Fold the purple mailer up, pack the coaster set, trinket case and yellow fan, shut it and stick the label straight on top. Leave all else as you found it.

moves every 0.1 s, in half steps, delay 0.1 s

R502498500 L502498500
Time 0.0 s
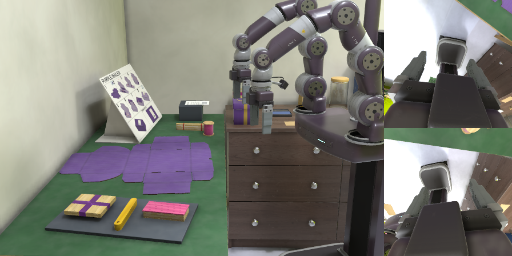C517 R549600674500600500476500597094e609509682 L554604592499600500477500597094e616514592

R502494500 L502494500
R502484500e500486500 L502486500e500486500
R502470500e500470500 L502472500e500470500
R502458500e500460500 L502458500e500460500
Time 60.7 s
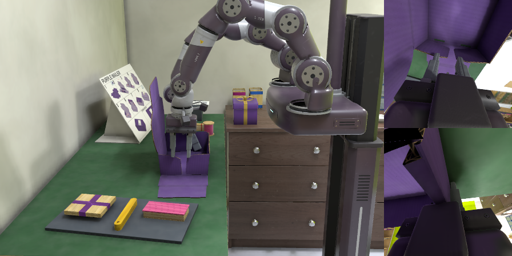C517 R504636635538592499501500600014e518524642 L488620575494600500600506496039e529505569

hold
hold
R512522498
hold
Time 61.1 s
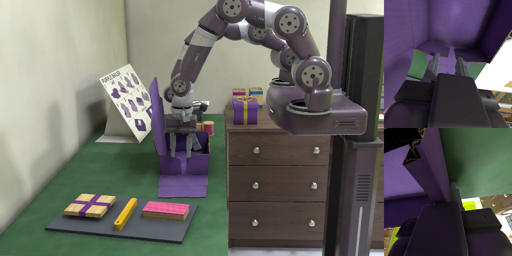C517 R504636635538592499501500600014e518524642 L488620575494600500600506496039e529505569

hold
L498500498
R512516498500498486514
R512506500
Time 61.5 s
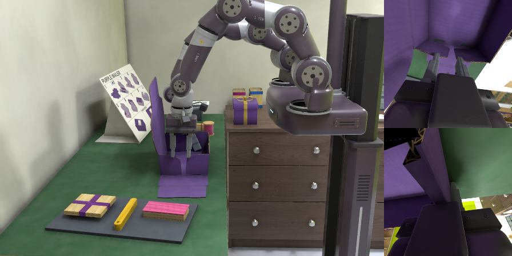C517 R504636635538592499501500600015e518524642 L488620575494600500600506496039e529505568

R513496502
R511490502
R508488501
R506486501
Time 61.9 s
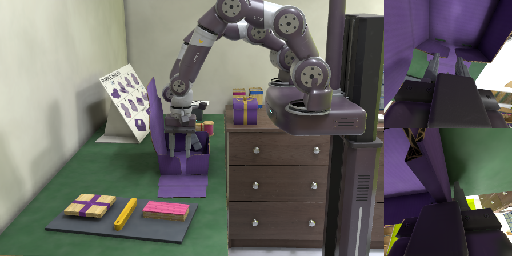C517 R505634635542591500500500600028e518524642 L487619575494600500600506496039e530505568

R504488501499500496483
hold
R502502502
R502506502
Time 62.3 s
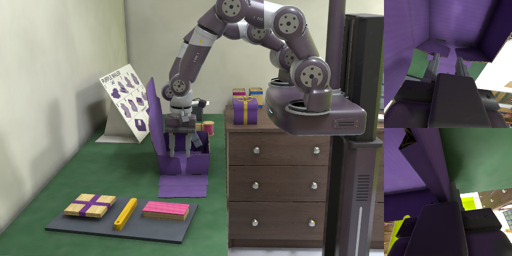C517 R505632635543590499501500600014e518523642 L487619575494600500600506496039e530505568

R502508500500500500497
R502512500500500500497
R502518500500498500497
R504524499500498498506
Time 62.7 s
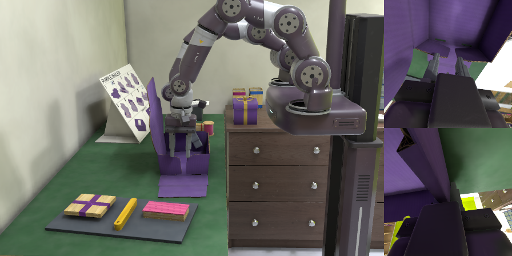C517 R505633635543590499502500600014e518524642 L488619575494600500600506496039e530505568

R504526499
R506530499
R506530497
R508528497
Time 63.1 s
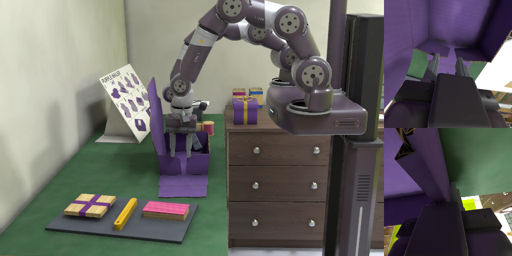C517 R505635635540592499501500600014e517525642 L488619575494600500600506496039e529505568

R510526496
hold
hold
hold
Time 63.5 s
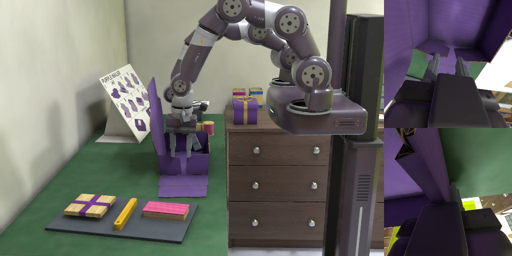C517 R505636635539592499501500600014e518524642 L488620575494600500600506496039e529505568

hold
hold
hold
hold
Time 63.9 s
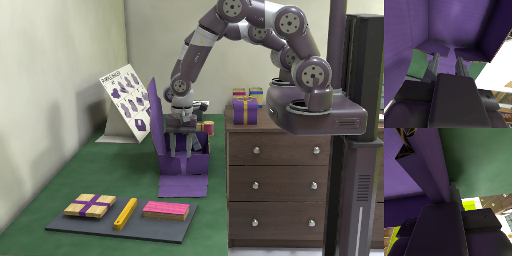C517 R505636635539592499501500600014e518524642 L488620575494600500600506496039e529505568

hold
R511524496
hold
hold
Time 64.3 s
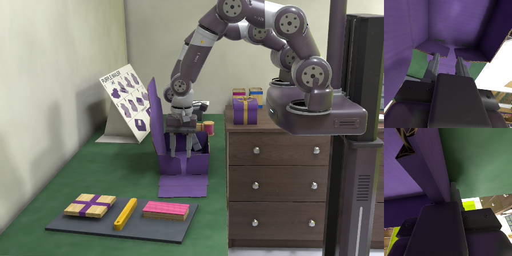C517 R504636635539592499501500600014e518524642 L488620575494600500600506496039e529505568

hold
hold
R512512498 L497476484500488498505
R512504500 L499456468500472498515
R512502500 L501468459502454498500
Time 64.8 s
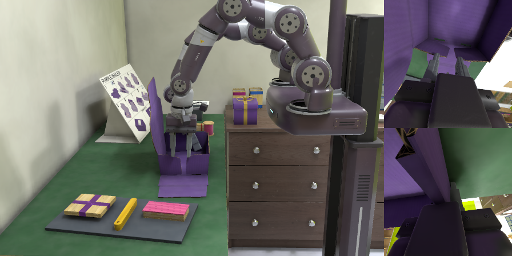C517 R504636635539592499501500600014e518524642 L488618574495600500600505499044e530504568

L505496457501440496511
L507510458501432496500
L507514458501430496510
L505516459501432496500
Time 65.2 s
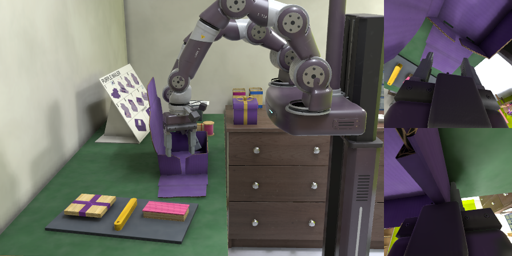C517 R504635635540592499501500600014e518524642 L488616564497600500590502544075e531502561

L505516459501432496508
L505520461501432496500
L504522463502432498506
L502526465504432497500
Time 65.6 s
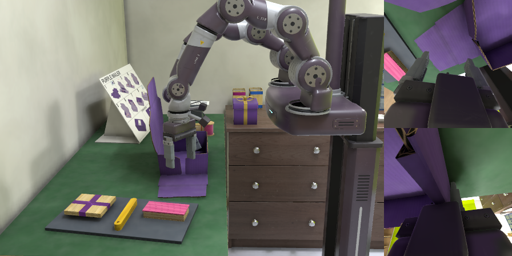C517 R504635635540592499501500600014e518524642 L489619556500600501562499579083e529505557

L502530467504432497505
L501542469504438497500
L500552474502448500500
L502560486502468500500
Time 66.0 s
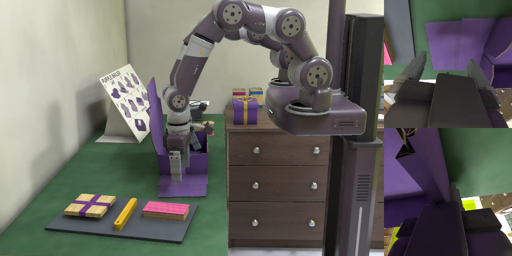C517 R504635635540592499501500600014e518524642 L489628548501600505512495599094e524512550

L501560496
L502538502
L502512502
hold
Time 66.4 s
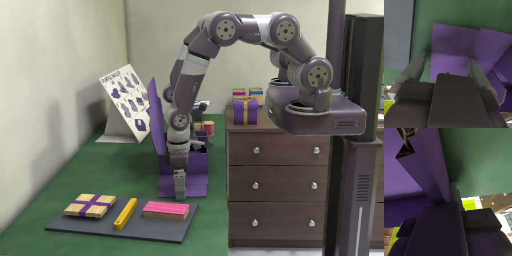C517 R504635635540592499501500600014e518524642 L489638547501600506503494600094e521519549

hold
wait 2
L502498502
L504496501
hold
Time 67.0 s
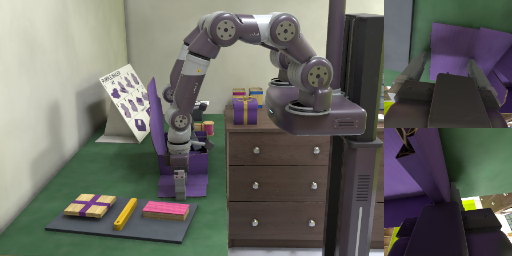C517 R504635635540592499501500600014e518524642 L489637547501600506503494600094e521519549

L502498502
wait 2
L502500502
L502504502
L502506500
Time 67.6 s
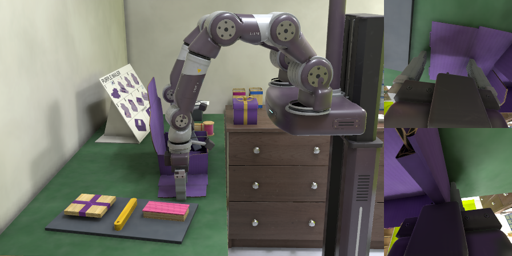C517 R505635635540592499501500600014e518524642 L489637547501600506503494600094e521519549

R502498500500500500500 L502498500
hold
R500500500
hold
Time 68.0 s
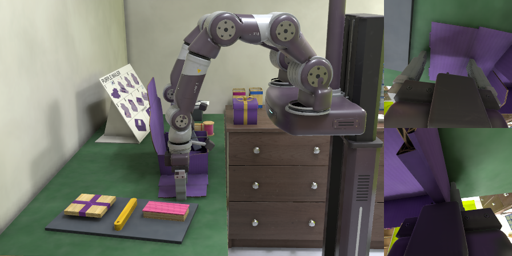C517 R504635635539592499501500600014e518524642 L489638547501600505503495600094e521519549

R502500502 L500498502
hold
hold
L503498504
L501498508
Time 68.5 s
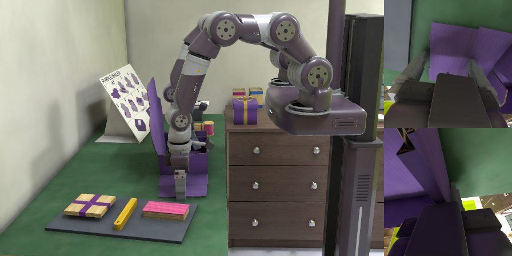C517 R504635635539592499501500600014e518524642 L489638547501600506503494600094e521519549

L502500512
L502500512
hold
L501498504
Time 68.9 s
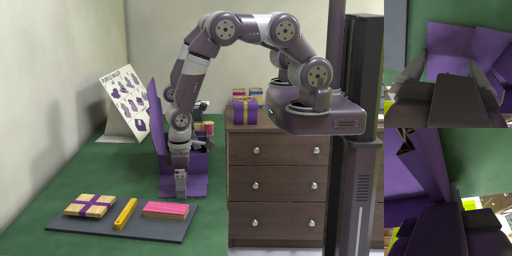C517 R504635635539592499501500600014e518524642 L489638549501600505503495600094e521519550

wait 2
L503496506
L501492506500502502500
L501486508
L501480508
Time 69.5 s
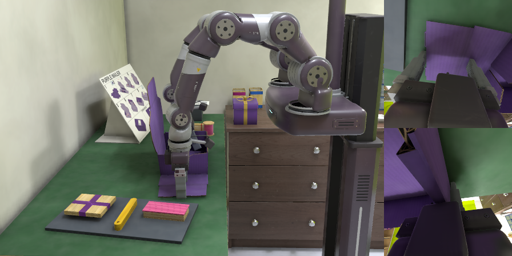C517 R504635635539592500501500600014e518524642 L489637550500600505504495600094e521518551

L502474510
L502468514
L504462522
L505460528
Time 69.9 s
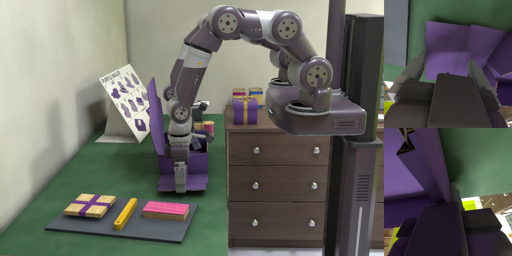C517 R504635635539592499501500600014e518523642 L489631551500600505504495600094e524512553

L504456536508502499500
L503456544514502500500
L505460554520500499500
L504466560520500499500
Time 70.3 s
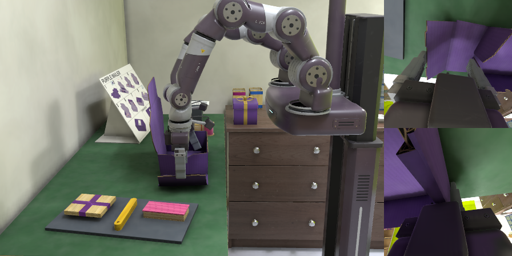C517 R504635635539592499501500600014e518524642 L489623557500600508504492600094e527507555

L503480566518500499500
L503494562514500500500
L503500540
hold
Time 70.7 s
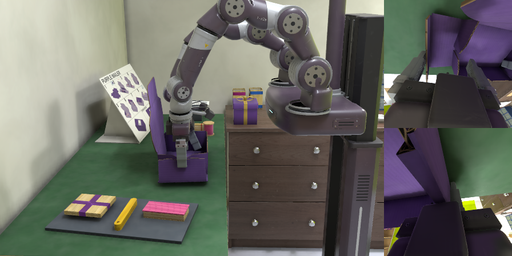C517 R504635635539592499502500600014e518524642 L490619569500598519504481598094e529505559

L501498504
hold
L501498496502500500481
L503488459
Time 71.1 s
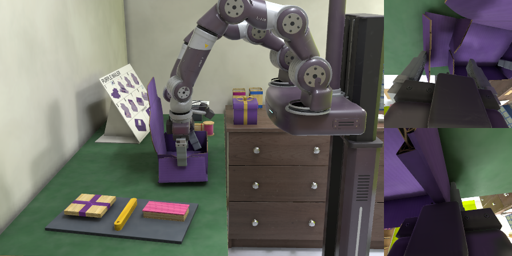C517 R504635635539592499502500600014e518524642 L490619571500598520504480598091e529505559

L503482420502500500469
L501490398504500499500
L498506393506500499469
L500520394506500501500
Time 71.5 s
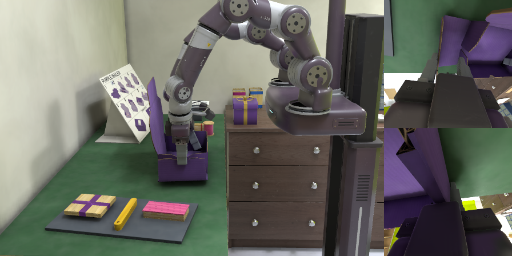C517 R504635635539592499502500600014e518524642 L490617554501597523504477597031e530506547

L503530402510500500483
L508550426518500499500
L510566454524500500500
L510564490528496509500
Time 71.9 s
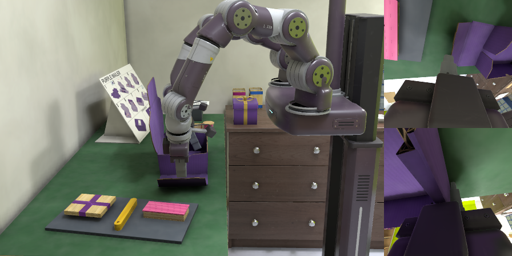C517 R504635635539592499502500600014e518524642 L490623538501595531504469595000e527513535

L507546517529492517500
L503508532529490517500
L503476540529490513510
L502460548526494508508
